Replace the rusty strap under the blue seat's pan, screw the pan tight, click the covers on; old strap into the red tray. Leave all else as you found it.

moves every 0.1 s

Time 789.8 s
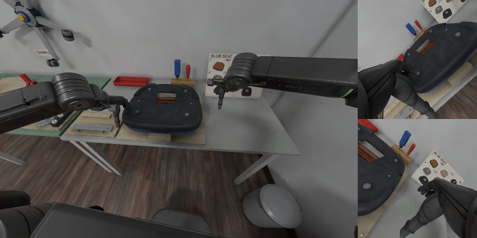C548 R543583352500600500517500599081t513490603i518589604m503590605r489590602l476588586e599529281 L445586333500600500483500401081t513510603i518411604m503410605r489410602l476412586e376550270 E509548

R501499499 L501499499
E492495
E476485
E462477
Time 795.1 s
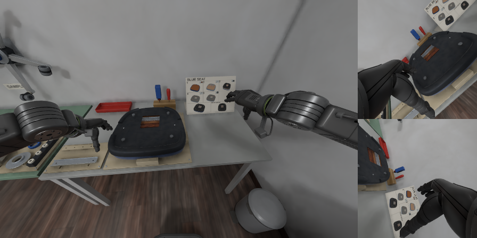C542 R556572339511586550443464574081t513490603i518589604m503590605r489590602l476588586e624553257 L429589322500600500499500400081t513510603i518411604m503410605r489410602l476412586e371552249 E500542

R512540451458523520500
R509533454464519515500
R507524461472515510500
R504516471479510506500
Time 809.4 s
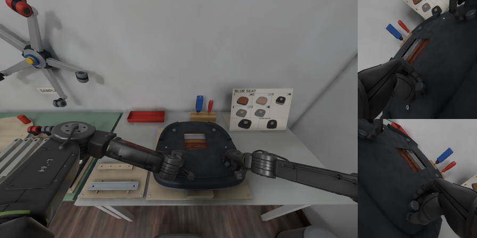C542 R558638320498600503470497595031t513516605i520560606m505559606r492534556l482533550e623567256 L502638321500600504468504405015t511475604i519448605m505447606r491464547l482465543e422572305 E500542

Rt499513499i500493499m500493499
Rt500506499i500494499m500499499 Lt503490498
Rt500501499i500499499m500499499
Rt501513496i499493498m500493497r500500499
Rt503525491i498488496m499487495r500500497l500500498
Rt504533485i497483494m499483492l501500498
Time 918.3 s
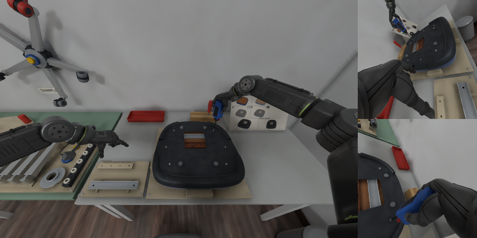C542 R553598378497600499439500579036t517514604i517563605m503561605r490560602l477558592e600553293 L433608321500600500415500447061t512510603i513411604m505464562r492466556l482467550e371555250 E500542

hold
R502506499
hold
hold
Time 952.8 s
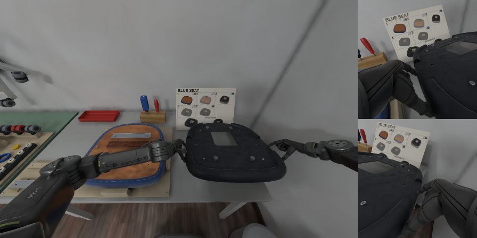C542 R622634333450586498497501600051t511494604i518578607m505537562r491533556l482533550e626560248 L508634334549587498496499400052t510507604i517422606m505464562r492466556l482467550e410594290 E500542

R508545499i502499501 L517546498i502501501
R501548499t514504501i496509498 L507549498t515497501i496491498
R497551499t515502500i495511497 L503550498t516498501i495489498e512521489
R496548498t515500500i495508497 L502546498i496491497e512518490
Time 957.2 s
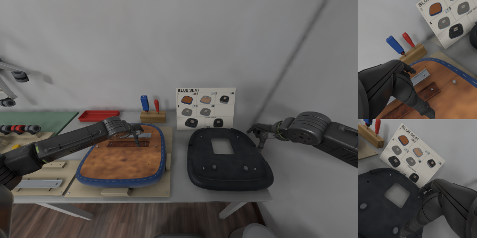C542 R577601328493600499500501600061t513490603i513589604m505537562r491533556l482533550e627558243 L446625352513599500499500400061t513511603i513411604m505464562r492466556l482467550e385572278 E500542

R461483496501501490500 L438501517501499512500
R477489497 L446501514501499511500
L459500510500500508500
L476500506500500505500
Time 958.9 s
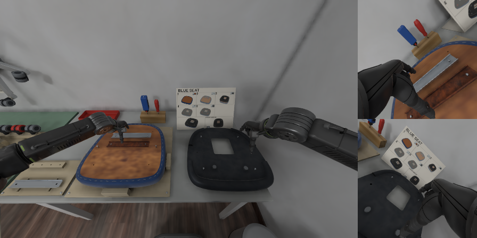C542 R569598327500600500501500600061t513490603i513589604m505537562r491533556l482533550e625562253 L426625358500600500500500400061t513511603i513411604m505464562r492466556l482467550e382569273 E500542

R500499499
Lm500500501
Li502500500m499498513
Li505500500m499487531
Li506499500m499460540
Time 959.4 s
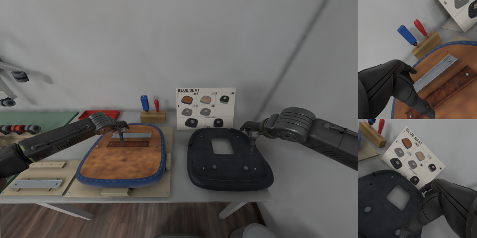C542 R569598327500600499501501600061t513490603i513589604m505537562r491533556l482533550e625562253 L426625358500600500500500400062t513511603i516414605m504459584r492466556l482467550e382569273 E500542

Lm501450529
Li503497499m501463512
Lm501479501
hold
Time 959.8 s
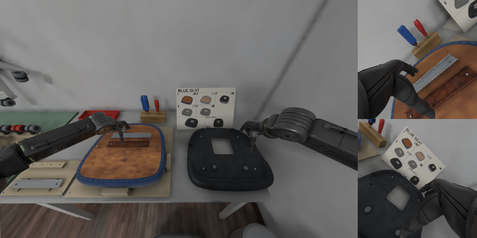C542 R569598327500600499501501600061t513490603i513589604m505537562r491533556l482533550e625562253 L426625358500600500500500400081t513511603i520413605m505413605r492466556l482467550e382569273 E500542

L500500499t500499500i500501500m500501500
L500505498t500494501i500506500m500510500
L500512496t500488501i500511500m500512500
L500519494t500484501m500512500
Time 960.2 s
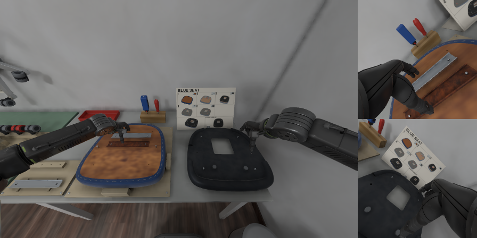C542 R569598327500600499501501600061t513490603i513589604m505537562r491533556l482533550e625562253 L426628357500600500500500400068t513502604i520422606m505422605r492466556l482467550e382570273 E500542

L500522493t500487500i500509499m500506500
L500524493t500495500i500504500m500505500e501506499
L501523494t500497500i500501500m500501500e502505501
L501521495t500493500i500502500m500504499r500500499l500500499
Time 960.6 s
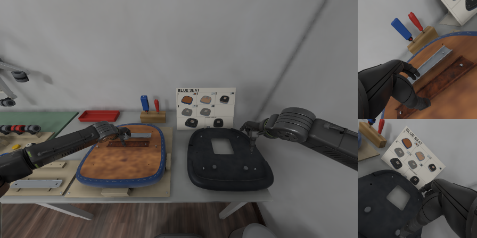C542 R569598327500600500501500600061t513490603i513589604m505537562r491533556l482533550e625562253 L426636355500600500500500400054t513493604i520427605m505427605r492466556l482467550e382572273 E500542

L501519496t500498500m500502500r500499500l501500500
L500516497t500496500i500503500m500503500r500500499
L500515498t500502500i500501500m500501500r500500501l500500501
L500511498
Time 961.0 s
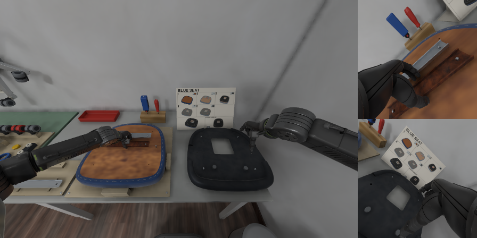C542 R569598327500600499501501600061t513490603i513589604m505537562r491533556l482533550e625562253 L426641355500600500500500400047t513490604i520430605m505430605r492466555l483467550e383575273 E500542

hold
hold
Lm500499500
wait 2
Lt500496500i500504500m500504500
Lt500495500i500505500
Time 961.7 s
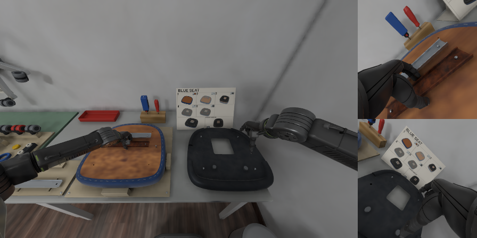C542 R569598327500600499501501600061t513490603i513589604m505537562r491533556l482533550e625562253 L426643355500600500500500400047t513491604i520431605m505431605r492466556l482467550e383575273 E500542

Lm500505500
Lt500495500i500505500m500505500
Li500505500m500504500
Lt500496500i500505500m500504500
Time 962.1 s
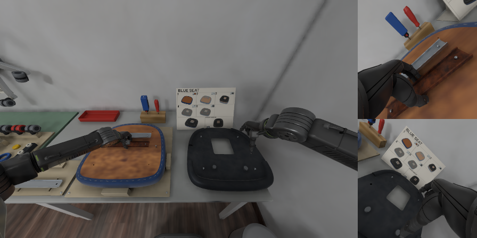C542 R569598327500600500501500600061t513490603i513589604m505537562r491533556l482533550e625562253 L426643355500600500500500400038t513487605i520436605m505437605r492466556l482467550e383575273 E500542

Lt500496500i500505500m500502500
Lt500495500i500505500m500499500
L499501499t500495500i501500500
Lt500495500i500499500
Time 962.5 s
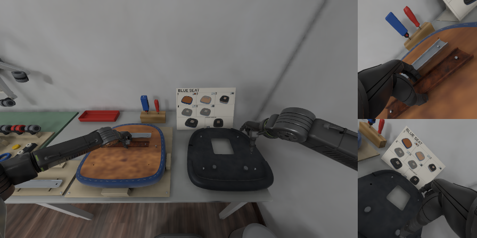C542 R569598327500600500501500600061t513490603i513589604m505537562r491533556l482533550e625562253 L426643355500600500500500400035t513485605i520438606m505436605r492466556l482467550e383575273 E500542

Lt500497500i500502500m500501500r500500499
Lt501488498i499509499m500506499r500500498l500500498
Lt502478494i498514497m500511497r500500497l501500498
Lt502473491i498516496m500513496
Lm500511496r500500498l501500498
L499499499t502473491i499516496m499512496r500500498
L499498499r500500498l500500498
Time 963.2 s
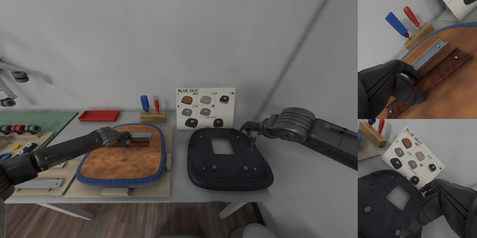C542 R569598327500600500501500600061t513490603i513589604m505537562r491533556l482533550e625562253 L426643355500600500500500400030t513482604i520439605m505439605r492466553l483467548e383575273 E500542

L499497499r500500498l500500498
L499496499
L500495499r500500498l500499498
L501494499
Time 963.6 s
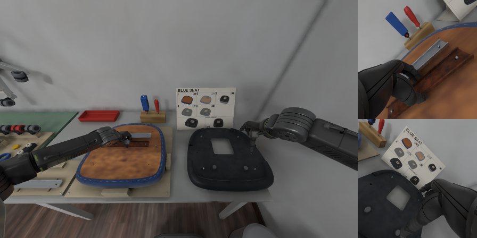C542 R569598327500600499501501600061t513490603i513589604m505537562r491533556l482533550e625562253 L426642355500600500500500400030t513482604i521439605m505439605r492466550l482467545e383575273 E500542

L500494499
L499494499r500499498l500499498
L500494499
L501494499
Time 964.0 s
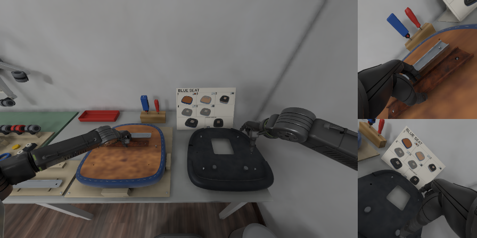C542 R569598327500600499501501600061t513490603i513589604m505537562r491533556l482533550e625562253 L426641355500600500500500400030t513482604i521439605m505439605r492466549l482466544e383574273 E500542

L501493499
L500490499r499499499
L500480499
L500468501
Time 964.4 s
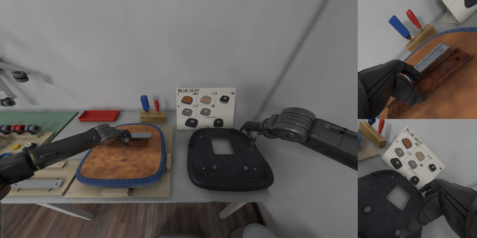C542 R569598327500600499501501600061t513490603i513589604m505537562r491533556l482533550e625562253 L426638355500600500500500400030t512482604i521439605m505439605r491465547l482465543e382573272 E500542

L500459506501500500500
L499460517502500500500
L499475534503500500500
L499491547505501500500e520502529
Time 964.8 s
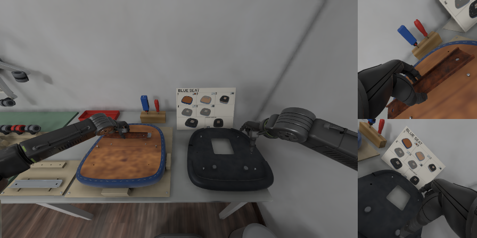C542 R569598327500600500501500600061t513490603i513589604m505537562r491533556l482533550e625562253 L426626360500600502500502400030t512482604i521439605m505439605r491465547l482465543e383570275 E500542

L500501548505501500500e522505528
L499504538505500500500e520505524
L500502522
hold
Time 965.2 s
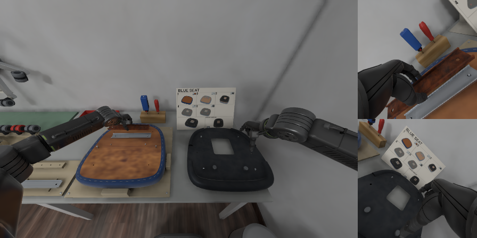C542 R569598327500600499501501600061t513490603i513589604m505537562r491533556l482533550e625562252 L426627374500600506499506400030t512482604i521439605m505439605r491465547l482465543e389571282 E500542

L500499501
hold
hold
hold
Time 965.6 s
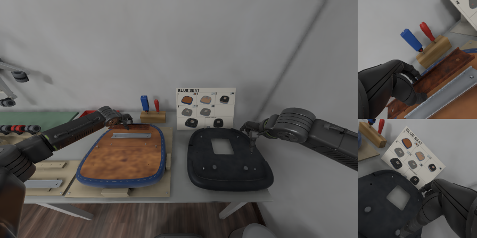C542 R569598327500600499501501600061t513490603i513589604m505537562r491533556l482533550e625562253 L426627375500600507500507400030t512482604i521439605m505439605r491465547l482465543e390572283 E500542

B502503500
Lt504473491m500512496r500499500 B505509500
B510517500
L497500500500500500500 B515526500
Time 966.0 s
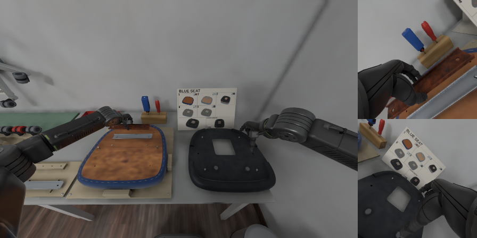C542 R568599327499600500501500600061t513490603i513589604m505537562r491533556l482533550e624562254 L425626376500600507500507400030t513482604i521439605m505439605r491464547l482465543e388572284 E500542

B519534500
B523541500
B526547501
B529551501
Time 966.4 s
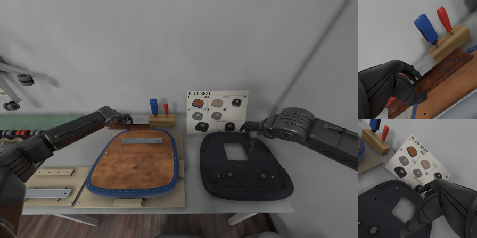C542 R568598327500600499501501600061t513490603i513589604m505537562r491533556l482533550e624562253 L426627375500600507500507400030t513482605i521439605m505439605r491464547l482465543e389572283 E500542

B531555500
B533558500
B534560500
B534560500
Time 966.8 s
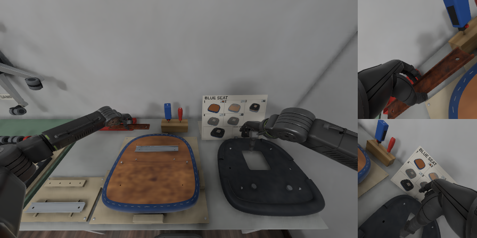C542 R569598327500600499501501600061t513490603i513589604m505537562r491533556l482533550e625562253 L426627375500600507500507400030t513482605i521439605m505439605r491464547l482465543e390572283 E500542

B533559500
B532556501
B530553501
B528549500
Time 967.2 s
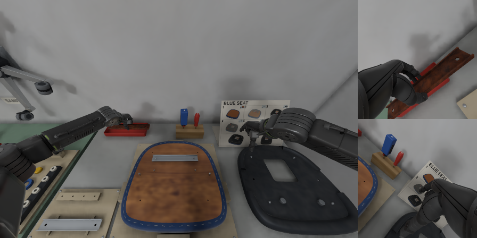C542 R569598327500600499501501600061t513490603i513589604m505537562r491533556l482533550e626562252 L426627375500600507500507400030t513482605i521439605m505439605r491464547l482465543e390572283 E500542

B525543500
B521536500
Li497517495 B516529500
B512521500
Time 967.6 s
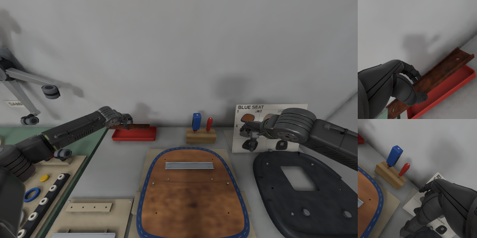C542 R569598326500600499501501600061t513490603i513589604m505537562r491533556l482533550e626562251 L426627375500600507500507400030t513482605i520439605m505439605r491464547l482465543e391572282 E500542

B507513500
hold
hold
L502499499 B500500500
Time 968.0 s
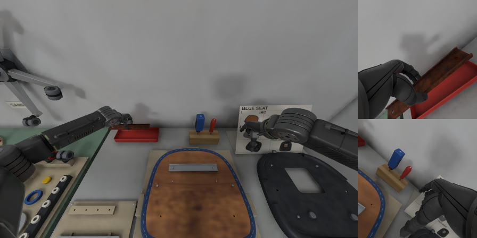C542 R569598327500600499501501600061t513490603i513589604m505537562r491533556l482533550e626562252 L426627375500600507500507400030t513482605i519439605m505439605r491464547l482465543e390572283 E500542

L503506507
L503517516
L504528524
L506536527
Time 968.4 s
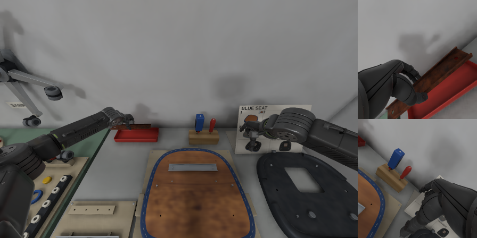C542 R569598327500600499501501600061t513490603i513589604m505537562r491533556l482533550e625562253 L427632380500600507500507400030t513482605i519439605m505439605r491464547l482465543e394574287 E500542

L506541523
L505544516
L502544508
L501543503
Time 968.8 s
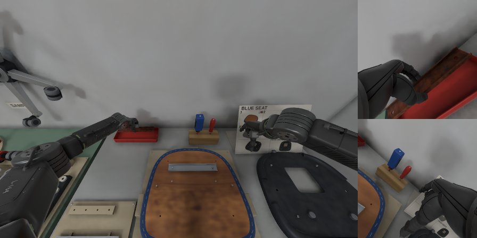C542 R569598327500600499501501600061t513490603i513589604m505537562r491533556l482533550e625562252 L428647386500600507499507400030t513482605i519439605m505439605r491464547l482465543e404582292 E500542

L500536499
L500529498
L500522498t501473491i499516496m500511497
L500517498
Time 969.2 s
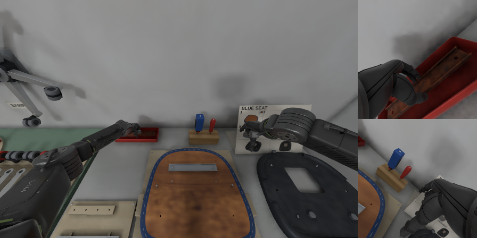C542 R569598327500600499501501600061t513490603i513589604m505537562r491533556l482533550e625562252 L429659387500600507499507400030t513482605i519439605m505439605r491464547l482465543e410587293 E500542

L499510499
hold
hold
hold
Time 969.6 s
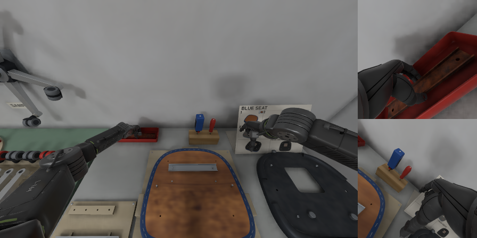C542 R569598327500600499501501600061t513490603i513589604m505537562r491533556l482533550e625562252 L428662387500600507500507400030t512482604i520439606m505439605r491464547l482465543e412589293 E500542

hold
L500499498t502486497i499508498m500506498
Lt501500500i500501500m500501500
Lt500501500i500499500m500499500
Lt500501500i500498500m500498500
Lt500501500i500498500m500498500
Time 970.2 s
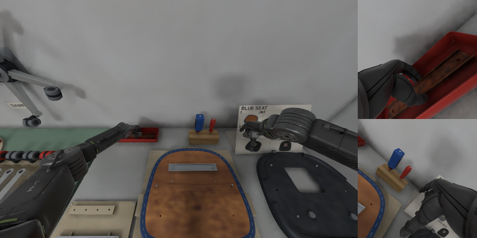C542 R569598327500600499501501600061t513490603i513589604m505537562r491533556l482533550e625562253 L428662387500600507500507400035t512485605i520437606m506437605r491464547l482465543e412589294 E500542

Lt500502500i500497500m500497500
L500499499t500508500i500493500m500492500r500500501l500500502
Li500493500m500493500r500502505l500501503
Lt501505500m500496500r500501504l500501505
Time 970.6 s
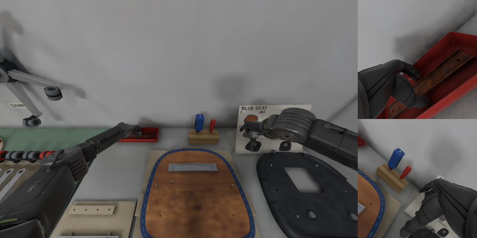C542 R569598327500600499501501600061t513490603i513589604m505537562r491533556l482533550e625562253 L428662387500600507500507400048t512491605i520431606m506430605r491465550l482466545e412589294 E500542

hold
Lr500501503
Ll500500501
Lr500501503l500500501
L500498498
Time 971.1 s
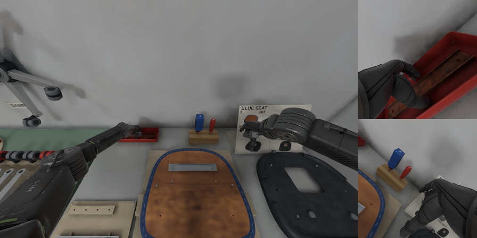C542 R569598327500600499501501600061t513490603i513589604m505537562r491533556l482533550e625562253 L428662387500600507500507400050t513492605i520430606m506430605r491467554l481466548e412589294 E500542

L500491498l501500501e496493503
L500479498r500500501
L500466498
L500456496l500501501
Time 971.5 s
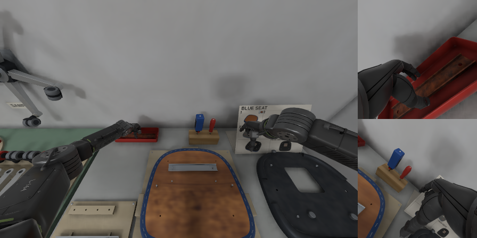C542 R569598327500600499501501600061t513490603i513589604m505537562r491533556l482533550e625562253 L428656387500600507500507400050t513492605i520430606m506430605r491467555l482466549e409585293 E500542

L498454487
L495458472499500500500
L491466457
L489476444498500500500
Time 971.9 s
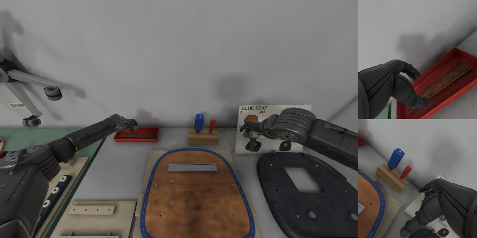C542 R569598327500600499501501600061t513490603i513589604m505537562r491533556l482533550e625562252 L427642380499600507500507400050t513492605i520430606m506430605r491467555l482467550e396579287 E500542

L488484436
L488487433497500499500e461483456
L487489432
L487490432497501499500
